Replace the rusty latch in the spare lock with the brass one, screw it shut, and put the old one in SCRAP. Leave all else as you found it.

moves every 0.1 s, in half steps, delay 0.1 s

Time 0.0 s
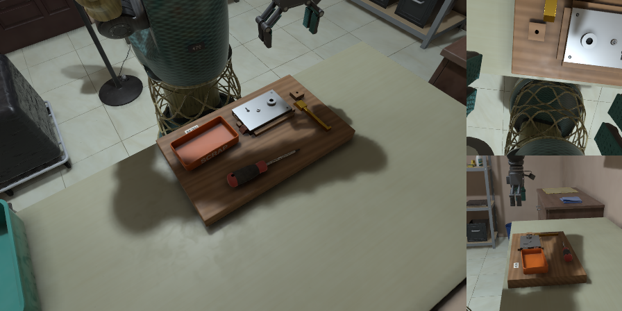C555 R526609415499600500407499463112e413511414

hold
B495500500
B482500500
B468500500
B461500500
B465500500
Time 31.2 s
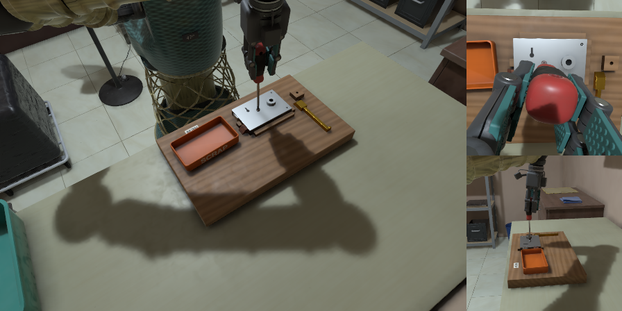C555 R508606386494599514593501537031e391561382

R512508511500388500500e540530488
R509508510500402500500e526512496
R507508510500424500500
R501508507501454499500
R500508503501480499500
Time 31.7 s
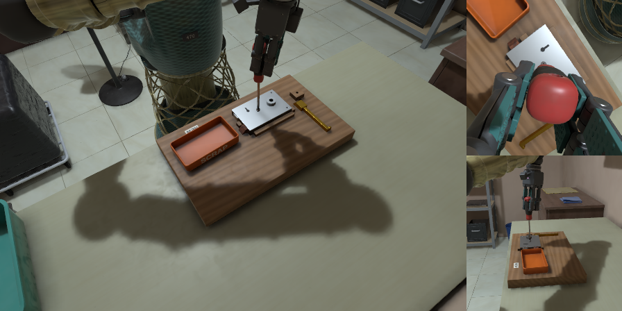C555 R510606389484599503532502595031e400565380

R500508500
hold
hold
R499500499501504499500
R497490497501510499500
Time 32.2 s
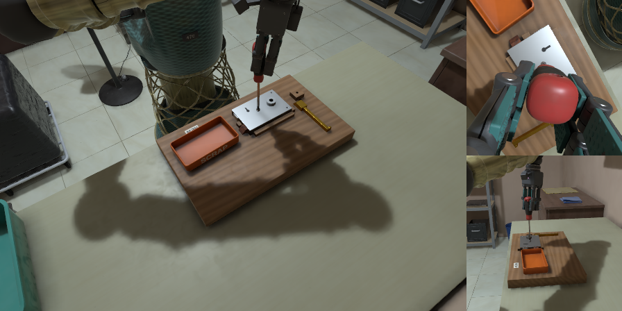C555 R510606389484599503528501596031e400565380

R499480496501522499500
R499474496500534500500
R495476494500558500500e487480509
R492480491500586500500e474478510
R489486491501602499500e465472512
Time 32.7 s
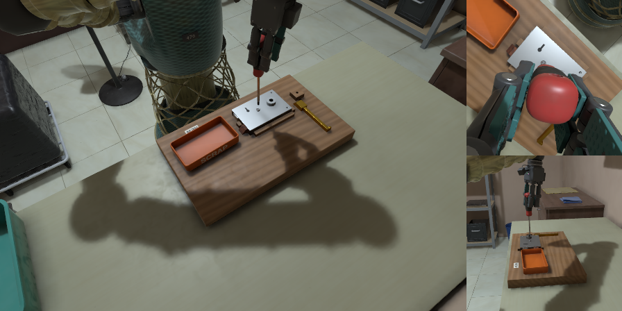C555 R509601387487599509562501578031e398562382

R486494494503608500500e458468516
R485498498501610501500e452466519
R486498499500610500500e449464522
R486496502500610500500e449458527
R486496505500606500500e450456531
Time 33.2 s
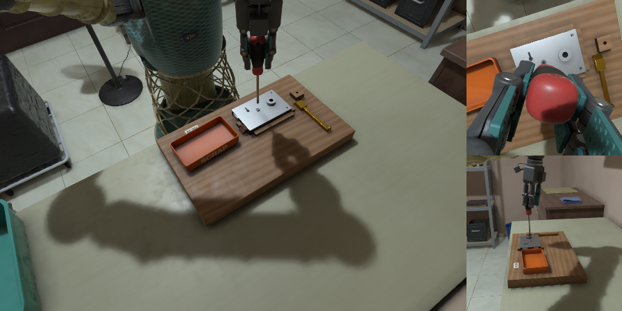C555 R506600386502599516599501486031e387553387

R488498508500606500500e456452537
R491498511501606499500e462446545
R494498514501604499500e471440551
R494496514500604500500e482434557
R496498517501606501500e494430565
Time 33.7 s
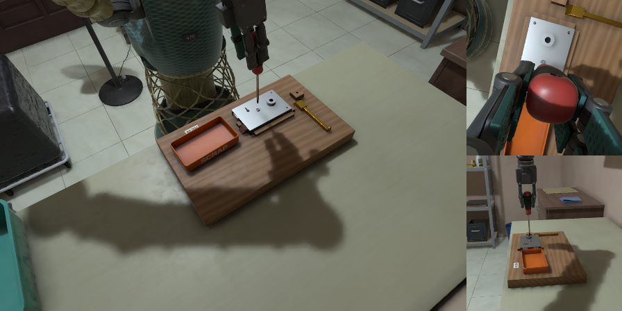C555 R503600389515599507541500409031e376539398

R499498517501606501500e508426574
R505498514500606500500e521424580
R508498515500606500500e535424587
R509498513500606500500e549426593
R511500512500608500500e564430601
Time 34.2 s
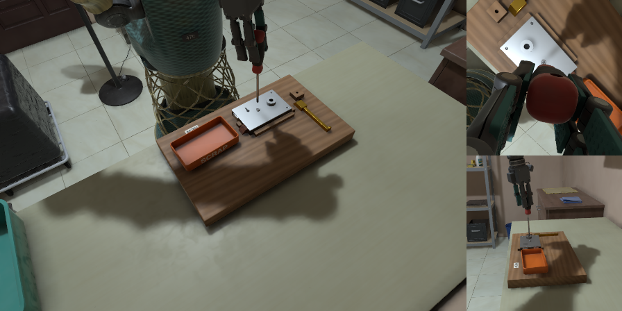C555 R503600392513599492444501417031e379519418

R514498509500608500500e575438604
R514498506500610500500e587446605
R515500502500610500500e595458600
R516500499500610500500e599472591
R513500496500610500500e599484583
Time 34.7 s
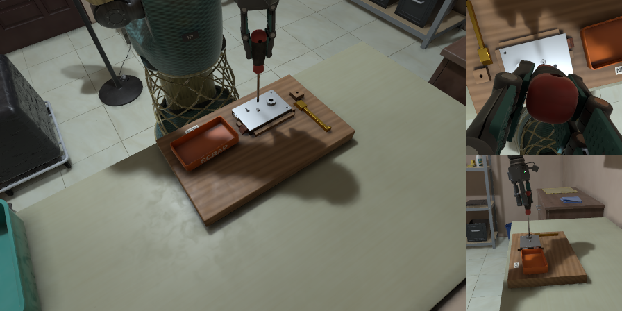C555 R507600394499599484400500508031e401503446

R513500494500610500500e597496574
R512500492500610500500e596504564
R511500488500608500500e591510556
R506500486500606500500e581514545
R502500487499598501500e569518535
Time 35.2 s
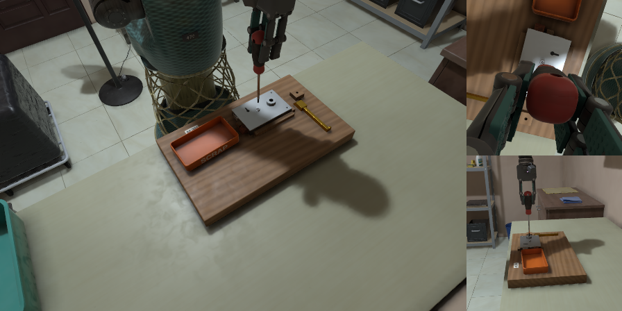C555 R510600391486599493458500591031e428502465

R501500489499590501500e553516520
R499500490499576499500e518510490
R496500490499562499500e489504467
R496498493500538500500e484500471
R499498499501514499500
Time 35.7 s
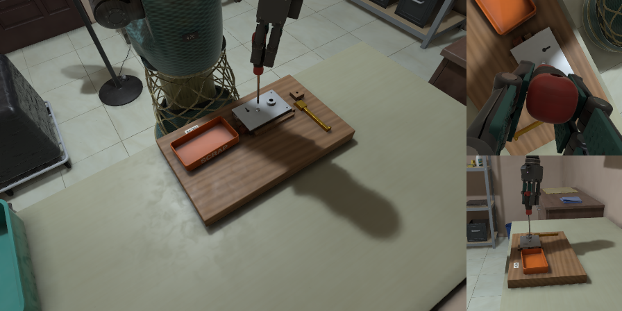C555 R510600388485599504530501596031e437505467

hold
R500500503500500500500
R500500500
R500510500
R500522500
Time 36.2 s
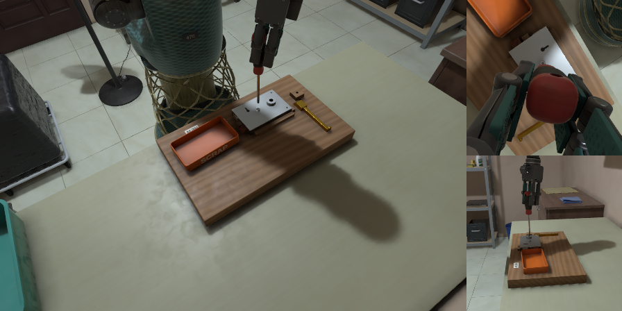C555 R510600388485599505532501595031e436505465

R500526500
R501522501
R500516503
R499514501
R501510501500486500500
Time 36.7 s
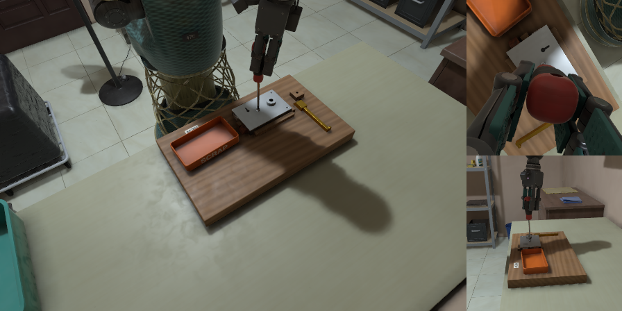C555 R510606389485599504532501595031e438506464

R503508506501462501500e482498484
R502508509501432501500e463494474
R501508513501406499500e444490465
R498508515501392499500e429490457
R495508515503390500500e421494448
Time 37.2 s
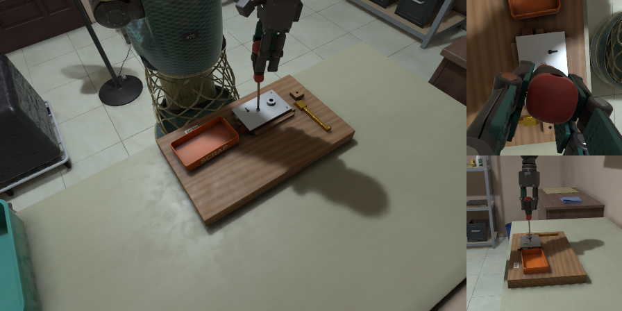C555 R510606391484599494475502597031e431504461

R491508514506390500500e413498436
R488506514506388500500e406504426
R485506511504388502500e402514416
R484506506504390502500e404526409
R483506502506390503500e406536402
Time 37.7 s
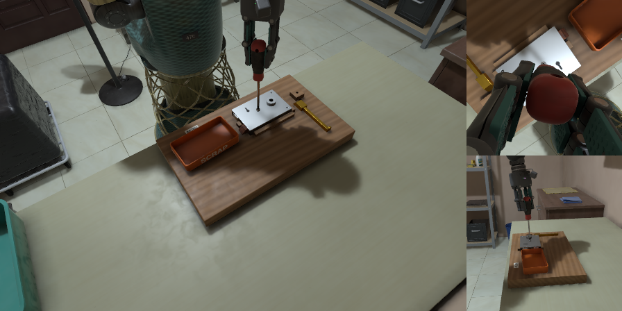C555 R507606394497598482404502527031e408504447

R482506498503388503500e407548398
R482506495503388503500e412560394
R485506492503388503500e422572393
R488506487503390503500e434578398
R489506485501392501500e447584405
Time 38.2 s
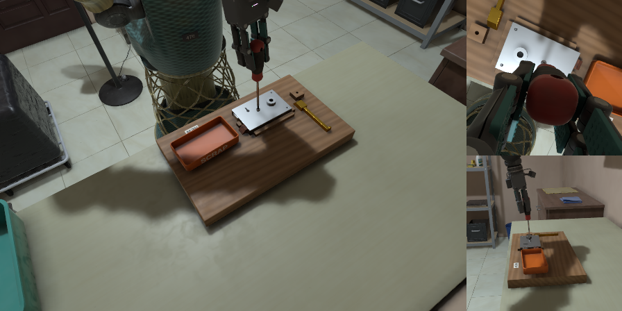C555 R503606393512599488429500430031e383517421

R494506484501394501500e459586410
R497506484500398500500e474582421
R499506484500398500500e487578429
R502506485500398500500e500576435
R507506483500398500500e511572441
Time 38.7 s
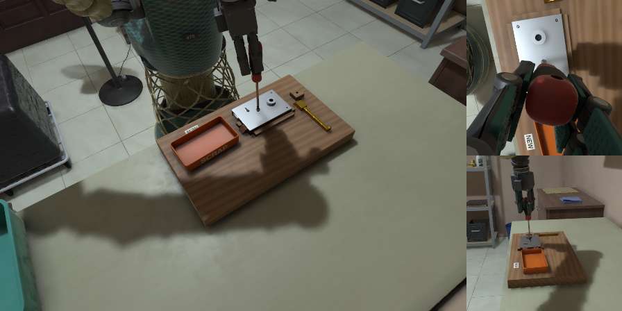C555 R502606389516599503520500402031e374538399

R509506486500396500500e524566449
R512506489500394500500e535560455
R515506492500394500500e542556460
R514506495500394500500e547552466
R517506498499392501500e552546471
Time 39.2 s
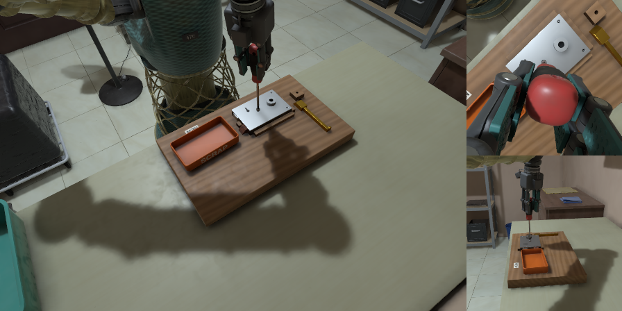C555 R505606386506599515592500462031e380554386

R517508501499390501500e555542477
R517508504500388500500e553536481
R515508508500388500500e549536483
R512508511500388500500e543532485
R511508512500392500500
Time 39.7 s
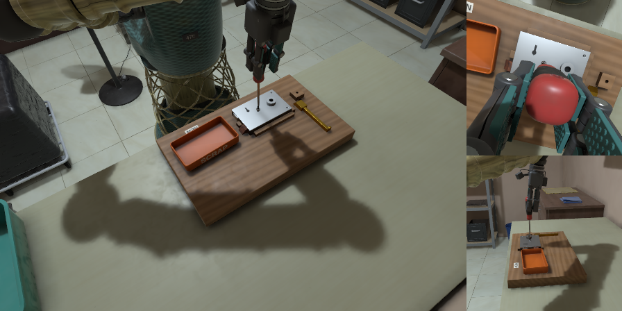C555 R509606387489599512580501561031e395564381

R508508512500408500500e521494505
R505508509501432499500e510488508
R503508506501460499500
hold
hold
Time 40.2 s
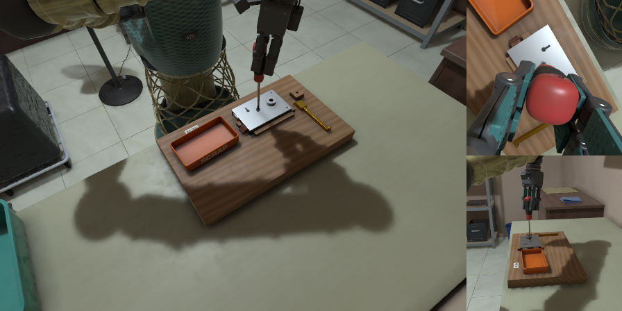C555 R511606389484599503528502596030e401564381

R500508500
R500506500
R499498499501506499500
R496488498501514499500
R494478497501524499500
R496474496500538500500
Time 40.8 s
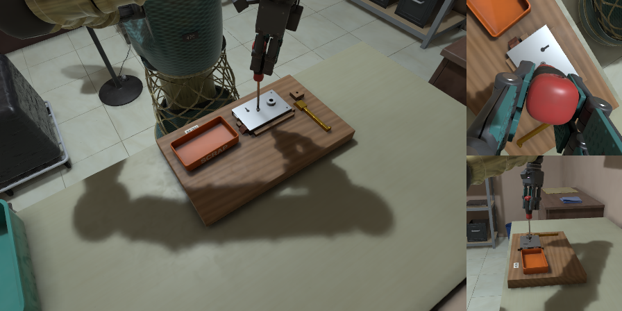C555 R510605388485599505535501594030e400563382

R496478493500566500500e485478511
R492482491500594500500e473476511
R486488491500606500500e461472514
R486494494501610499500e455468516
R487498498501610499500e451464520
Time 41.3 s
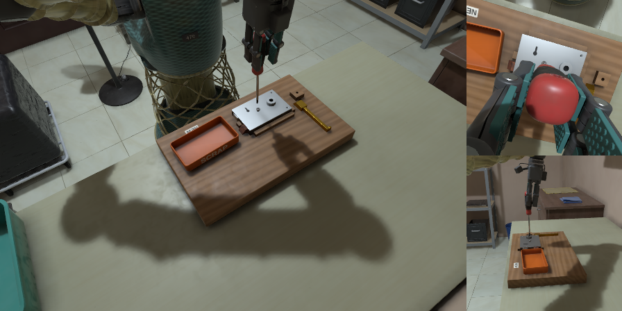C555 R508600386493599514591501542030e394557385

R484498501500610500500e451460526
R486496505500606500500e452458530
R487496506500606500500e456454535
R488498508500606500500e461448541
R491498511501606499500e468444548
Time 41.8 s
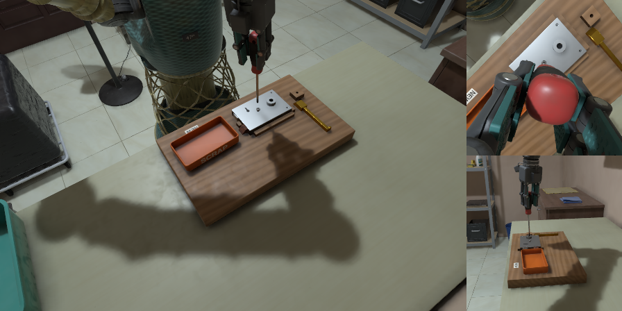C555 R504600387508599513582501443030e381545392

R494498514501606499500e476438557
R495498515500604500500e487432563
R498498515501604501500e501428569
R501498516501606501500e514424579
R505498514500606500500e529424589
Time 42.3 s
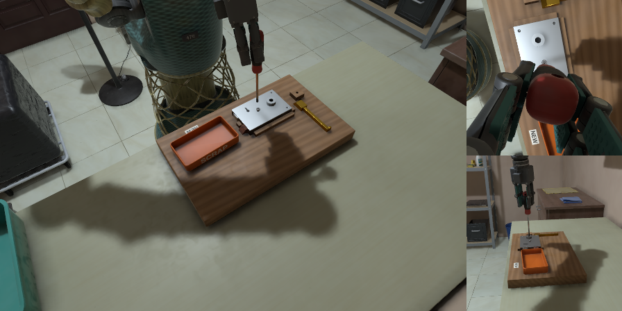C555 R502600391516599500495501400030e376528408

R508498515500608500500e545422600
R509498513500610500500e560426605
R512498511500612500500e574432609
R515500508500612500500e587444608
R515500505500610500500e594456604
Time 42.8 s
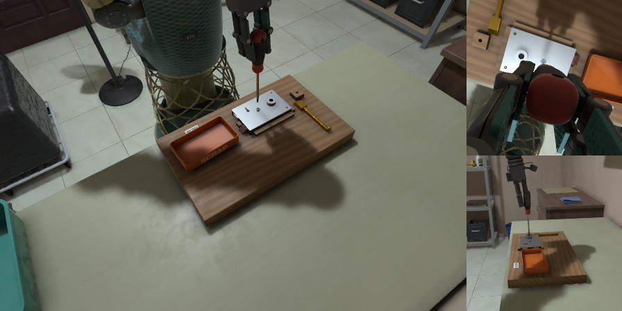C555 R505600394508599486411501455030e389507435

R515500502500610500500e598470600
R514498498500610500500e603482593
R514500495500608500500e603494582
R512500492500610500500e601502570
R510500491500610500500e596512559
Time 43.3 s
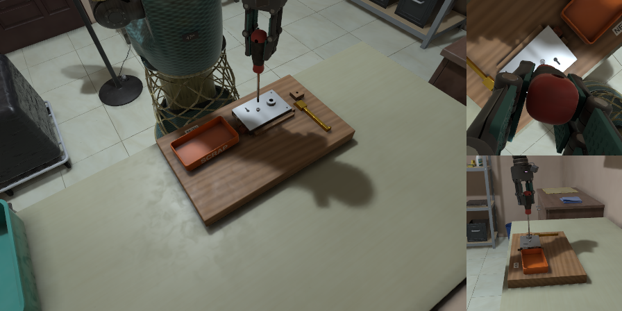C555 R509600393492599487417501556030e417500461

R508500488500610500500e590518548
R505500488499604501500e580520538
R502500487499594501500e548516508
R499500487500586500500e525512489
R496500487500572497500e503508476
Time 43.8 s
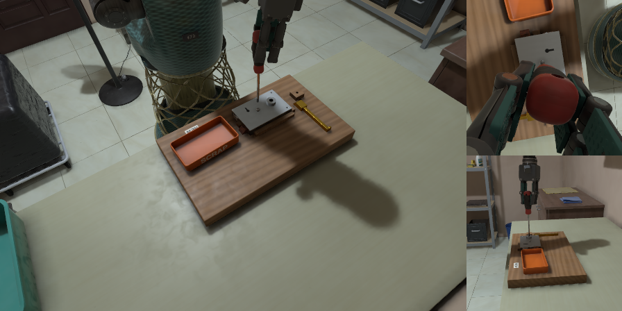C555 R510600390484599499500501600030e438504472

R499500493500554500500e486502470
R499498499500528500500
R500500500500508500500
hold
hold
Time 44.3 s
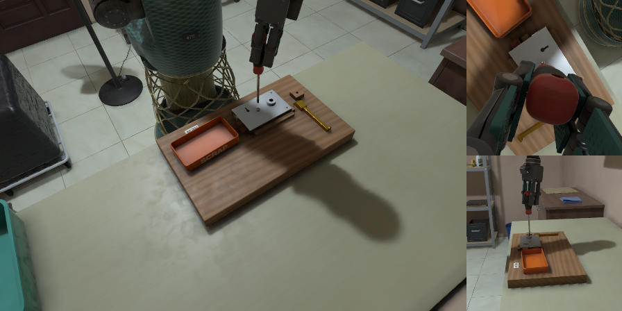C555 R510600389485599504533501594030e438505467

R499514499
R499526499
R500526500
R501518501
R499514501e498502491
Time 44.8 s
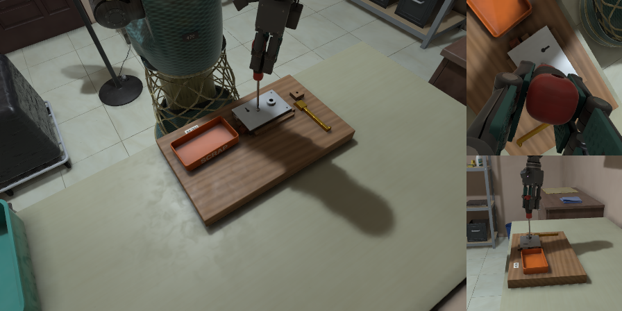C555 R510605388485599505533501594030e439506466

R499514501500496500500
R500510503500478500500
R503510506500454500500
R502510511500424500500e462492475
R499508514500400500500e440488463
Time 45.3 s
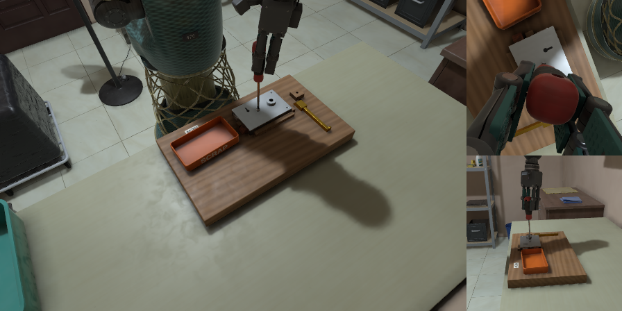C555 R510606390484599500509501600030e437506464

R495508515503390500500e425488452
R494508514504390499500e418494442
R491508514506388500500e411500435
R488508514504388502500e408506425
R485508508504390502500e404516414
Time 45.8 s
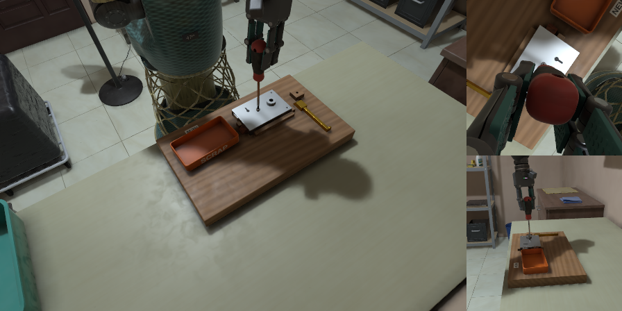C555 R509606393491598484419502558030e417503454

R483506505506390503500e403526404
R482506500506388503500e403538396
R482506498506388503500e409550393
R485506495503390503500e416564392
R486506491503390503500e425574393
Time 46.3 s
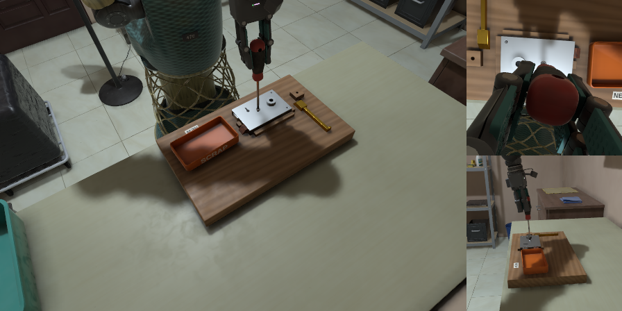C555 R505606394508598484409501458030e391510432

R488506487503392503500e437580398
R489506485503392503500e448584404
R492506485501396501500e465582413
R497506484500398503500e478580422
R501506486499398501500e492576429
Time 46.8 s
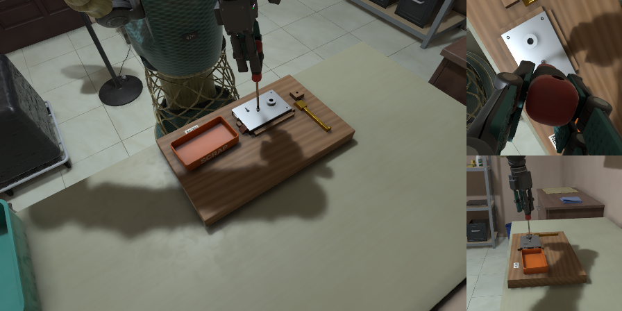C555 R502606391516599498487500401030e375530406

R505506485500398500500e503572438
R506506486500398500500e514568444
R509506486500396500500e524568449
R512506489500394500500e533562454
R515506492500394500500e540556461
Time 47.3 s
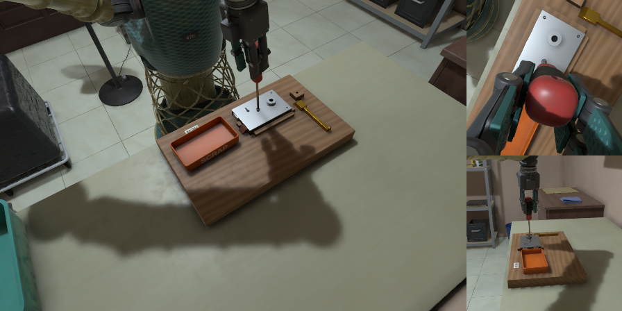C555 R503606387510599512575500433030e377548391

R516506497500394500500e546550467
R516506499500390500500e550546471
R517506504501388501500e554542476
R517506507501388501500e552540480
R515506508500388500500e548534484
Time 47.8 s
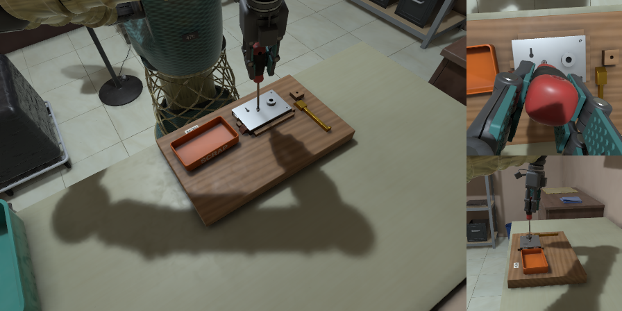C555 R508606386495599514596501529030e390560382

R512508511500388500500e542532487
R511508512500396500500e533516495
R507508510503416500500e517490507
R502508509503440500500
R500508506503470500500
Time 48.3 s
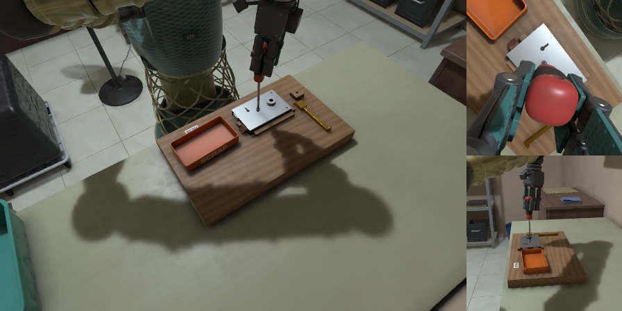C555 R510606388485599504536501593030e399564381

R501508501503490500500
hold
hold
R499496499501506499500
R497486497501514499500
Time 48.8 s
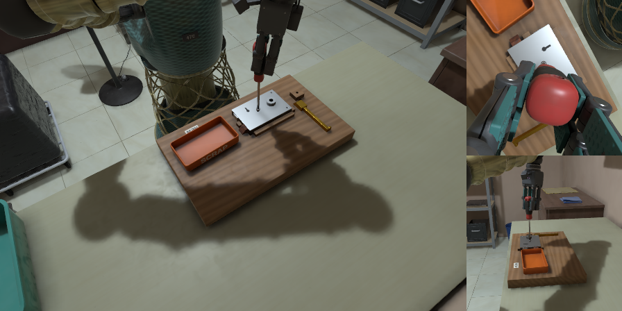C555 R511606389484599503528501596030e400563381

R497476497501524499500
R496474498500538500500
R493478493500566500500e482478510
R491482490500594500500e471474513
R486490491500606500500e462470515
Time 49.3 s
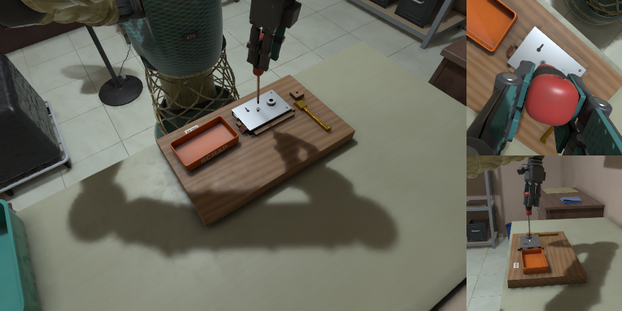C555 R509601387488599510566500575030e397559384

R488496495500608500500e457466518
R487498498500610500500e452464522
R484496501500612500500e451460526
R484496503501608499500e452458530
R487496506501606499500e454454536
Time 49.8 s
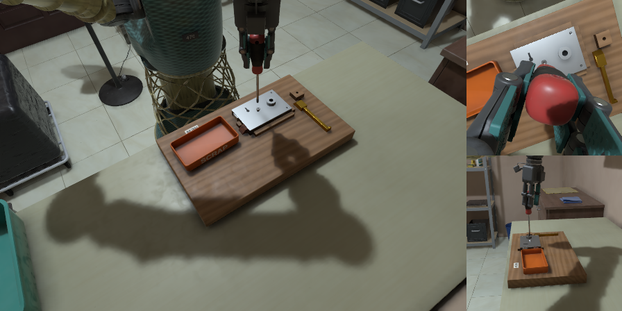C555 R505600386502599515598501480030e386549389

R490498509500604500500e462450542
R491498511500606500500e469442549
R494498514501604501500e477438555
R495498515500604500500e490434563
R498500515500606500500
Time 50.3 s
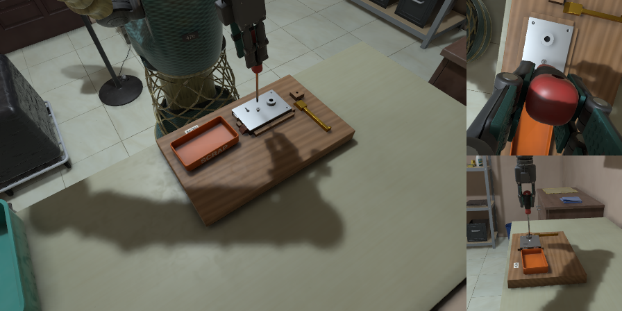C555 R503600389514599506535501407030e376535401

R501496516501606499500
R505496514501606499500e530424586
R508498515501608501500e545426594
R509500513501610501500e561428604
R512500511500610500500e574436609
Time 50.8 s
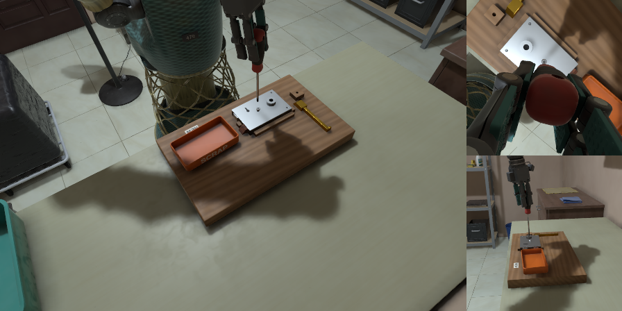C555 R503600393512599492438501421030e382514424

R515498508500612500500e585446609
R515500505500612500500e595458605
R515500502500610500500e600470599
R514498498500610500500e603482590
R513500494500610500500e602494580
